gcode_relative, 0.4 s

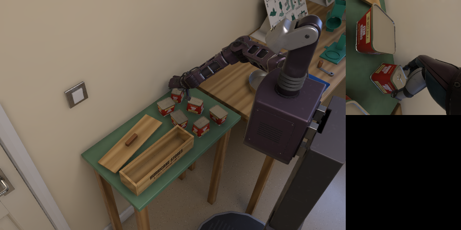R 590 -296 941, 14 -50 -86, 96 27 0, 41, tips 13 3 104, 13 77 107, 5 36 63, -8 34 56, -18 33 50. Base. Camera -37 709 2039, 37 -57 -74, -84 -55 0

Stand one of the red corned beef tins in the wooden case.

G91 G1 X-0.8 Y0.1 Z-9.2 A0.0 B0.0 C0.0 S38.0
M100 (thumb) 0.1 4.4 0.0
M100 (index) 0.1 4.0 -0.4
